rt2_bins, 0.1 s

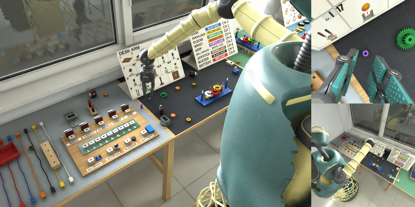R 759 216 76, 0 -1 -100, -50 -87 1, 29. Base. Camera -362 565 1017, 71 -25 -66, -33 -94 0

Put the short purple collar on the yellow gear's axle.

0 128 128 124 128 128 128 190 128 128 128
